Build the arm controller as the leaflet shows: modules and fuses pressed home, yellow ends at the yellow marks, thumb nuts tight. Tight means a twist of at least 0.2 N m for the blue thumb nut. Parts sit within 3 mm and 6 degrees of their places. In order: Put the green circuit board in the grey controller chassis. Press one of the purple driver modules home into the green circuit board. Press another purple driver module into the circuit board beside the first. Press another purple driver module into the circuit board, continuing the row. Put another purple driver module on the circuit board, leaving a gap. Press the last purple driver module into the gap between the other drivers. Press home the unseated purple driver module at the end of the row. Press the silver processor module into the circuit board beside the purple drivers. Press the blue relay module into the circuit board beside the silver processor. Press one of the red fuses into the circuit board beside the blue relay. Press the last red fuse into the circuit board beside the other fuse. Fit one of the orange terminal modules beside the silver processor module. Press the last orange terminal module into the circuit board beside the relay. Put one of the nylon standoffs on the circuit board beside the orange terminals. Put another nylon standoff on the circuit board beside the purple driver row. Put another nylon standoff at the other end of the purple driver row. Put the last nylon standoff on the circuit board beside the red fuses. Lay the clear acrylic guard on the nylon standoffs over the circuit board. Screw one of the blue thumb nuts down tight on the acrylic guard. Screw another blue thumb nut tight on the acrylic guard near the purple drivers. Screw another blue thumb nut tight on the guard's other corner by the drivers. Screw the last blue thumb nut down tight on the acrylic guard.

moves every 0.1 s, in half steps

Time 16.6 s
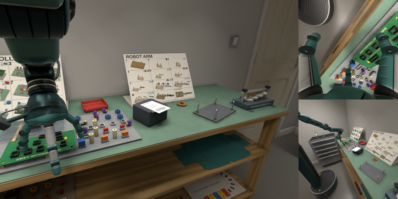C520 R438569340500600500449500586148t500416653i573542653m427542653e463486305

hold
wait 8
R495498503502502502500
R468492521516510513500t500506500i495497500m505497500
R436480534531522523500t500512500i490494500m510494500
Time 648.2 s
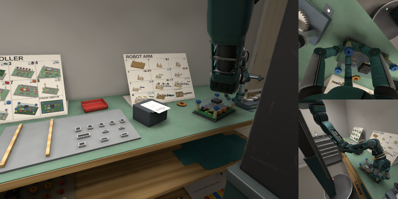C520 R611569450501600500422500438028t500478652i520511653m481511653e564528385

R501500498500466500500
hold
Rt500500501
Rt500499501i499499500m501499500
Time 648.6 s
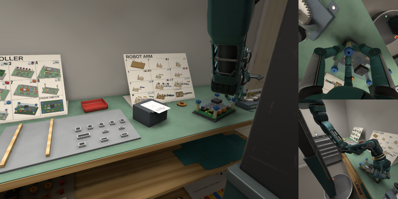C520 R611569450500600500427500432029t500478652i520511653m480511653e564529384

Rt500504501i495497500m505497500
R500500500500502500500t500505500
R500500500500504500500t500506500i498499500m505497500
R499500502500506500500t500506499i500500499m501499499
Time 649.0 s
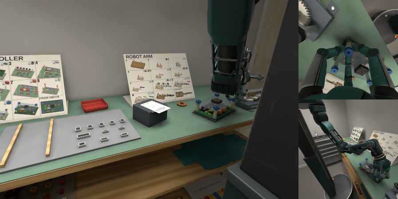C520 R611569450500600500425500433023t500481653i518510653m483510654e564529384

Rt500504498i493496497m506497497
R500502500500504500500t500507496i487493494m511494494
R498500499500532500500t500510494i482490491m516491491
R498500499500572500500t500510495
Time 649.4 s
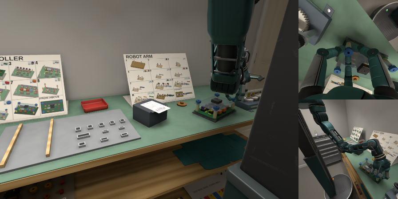C520 R611569450500600500415500448020t500482652i516509653m484509652e564528385

R500500500500596500500i485491492m515492492
R499500502500604500500
R497498500500606500500
R497498500500606500500
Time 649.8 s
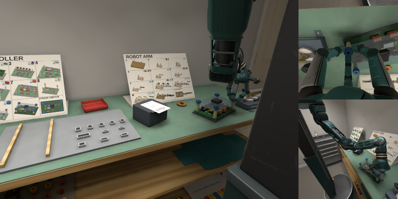C520 R611569450500600501403500523020t500482652i516509653m485509652e564521393

R499500502498602499500
R499498502497598500500
R497498500500578500500
R497498500500542500500
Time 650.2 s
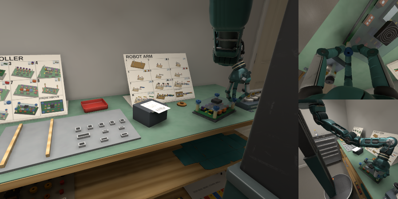C520 R611569450501600501435500576020t500482652i516509652m485509652e569507403

hold
hold
hold
hold
R499498502500498500500t500509496i488493494m512494494
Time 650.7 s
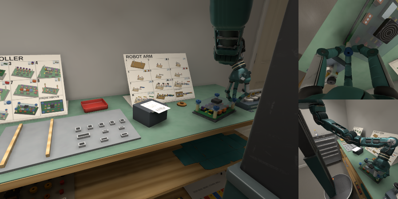C520 R611569450500600500436500577020t500482652i516509652m485509652e570505404

R499498502500496500500t500503499i495497498m504498498
R497498500500494500500t500499500i501500500m499500500
R497498500500488500500t500499500m499501500
R499500502500456500500t500499500i502501500m499501500
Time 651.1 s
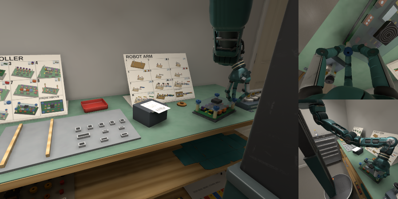C520 R611569450500600500429500570024t500480653i518510653m483510653e569506404

R499500502500418500500t500498500i502501500m498501500
R498500499500400500500t500498499i502501500
R500500497500396500500m498501500
R501502498500394500500
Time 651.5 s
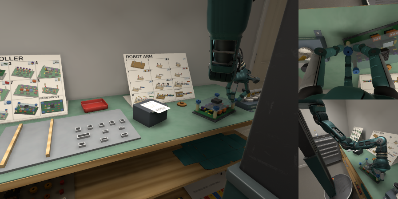C520 R611569450500600500400500504028t500477652i520511653m481511653e564521394

R501502498500394500500
R501500498500396500500
R501500498501400498500
R501500498501434498500m499500500
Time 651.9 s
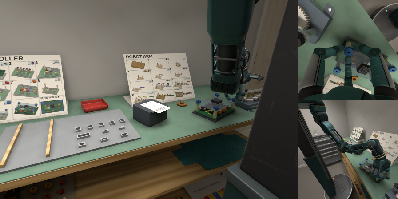C520 R611569450500600500420500440029t500477652i520511653m481511653e564528385

hold
R500500500502496501500
hold
hold
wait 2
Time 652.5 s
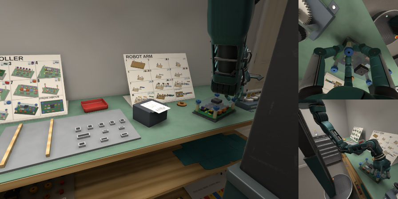C520 R611569450500600501427501432029t500477652i520511653m480511653e564529383

hold
R501500498
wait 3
R498500499500502500500t500504501i495497500m505497500
R498500499500504500500
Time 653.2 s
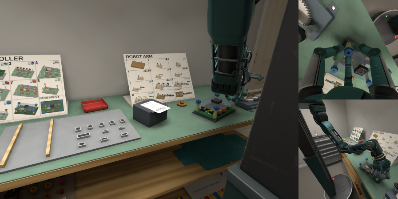C520 R611569450500600501427500432028t500478652i519511653m481511653e564529383

R500500500500504500500t500504501i495497500
R500500500500504500500t500503499i499499499m501499499
R500500500500506500500t500505498i493496497m506496497
R500500500500512500500t500509496i488493494m512493494
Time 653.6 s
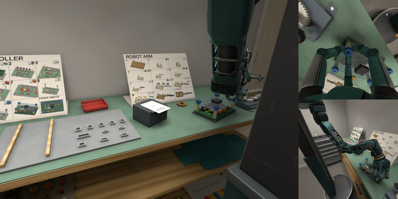C520 R611569450500600501424501435022t500481653i517510653m483510653e564529383

R500500500499546502500t500511495i484491492m515491492
R499500502499584502500
R499500502498602499500t500511495
R499498502498604499500
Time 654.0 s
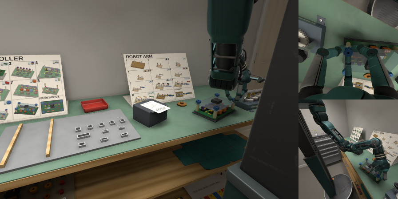C520 R611569449499600500402500482020t500482652i516509653m484509652e564525389

R500498500498604499500
R500498500500604500500
R500498500500602500500
R499498502498594499500
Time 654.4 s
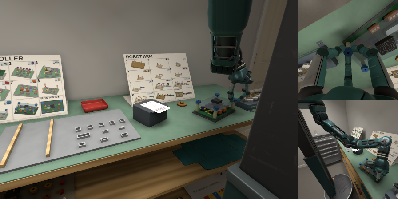C520 R611569449500600501417500556020t500482652i516509653m484509652e567513400

R500498500498562499500
R500498500500526500500
hold
hold
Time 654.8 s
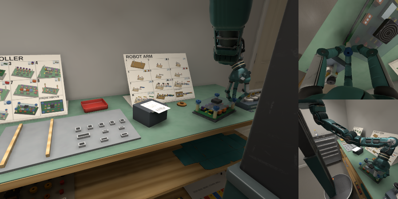C520 R611569449500600500436500577020t500482652i516509653m484509652e570505404

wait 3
R500496500
hold
hold
R500498500500498500500t500506497i491495495m509495496
R500498500500496500500t500501499i498499499m501499499
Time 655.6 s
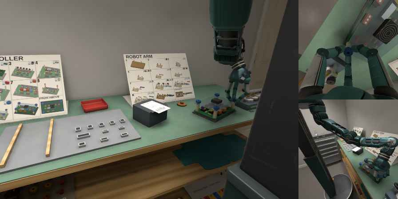C520 R611569449500600500435500576020t500482652i516509653m484509652e570505404

R500496500500496500500t500499500i501500500m499500500
R500498500500490500500t500499500i501501500m499501500
R499500502500456500500t500498500i501501500m498501500
R499500502500418500500t500498500i502501500m498501500
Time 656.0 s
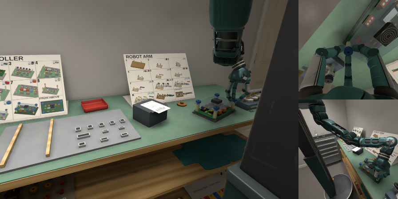C520 R611568450500600500424500565025t500479653i518511653m483510653e568509402

R498500499500400500500t500497500m498501500
R500500497500396500500i502501500m498501500
R500502497500396500500t500499500i502501499
R501500498501394498500i501500499
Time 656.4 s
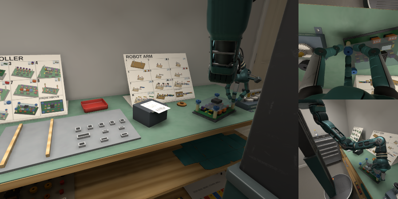C520 R611568450500600500400500494030t500476653i520512653m480511653e564523391

R501500498501394498500
R501500498500400500500
R500500500500434500500
hold
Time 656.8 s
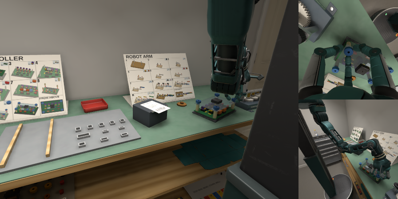C520 R611568450501600500426500433030t500477653i520512653m480512653e564529384

R501500498502496501500
hold
hold
R500500500
hold
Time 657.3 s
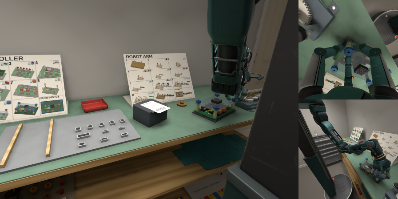C520 R611568450500600501427500432030t500477653i520512653m480512653e565529383

Rt500506500i496497500m505497500
R500500500500502500500
R498500499500504500500t500506500i496497500m505497500
R498500499500506500500t500506500i500500499m501499500
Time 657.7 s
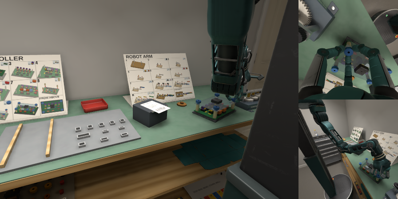C520 R611568450500600501426501433023t500481653i518510653m483510653e565529383

R500502500500506500500t500504498i495497497m506497497
Rt500508496i489494495m511494494
R498500499498522499500t500511493i484491492m516491491
R498500499499564502500
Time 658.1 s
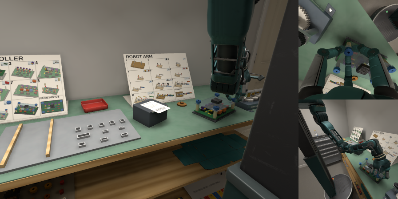C520 R611569450500600500417500445020t500483652i517510652m484509652e564529384

R498500499499594502500i486492493m514492492
R498500499500604500500t500511495
R497498500498606499500
R497498500498606499500
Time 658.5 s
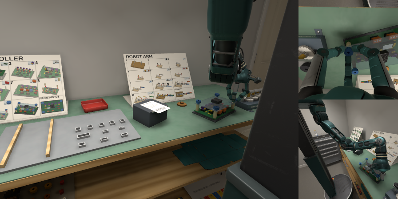C520 R611569450500600500402500518020t500483652i517510652m484509652e564522393

R497500500498604499500
R497498500500600500500
R497498500500586500500
R499498502497548500500
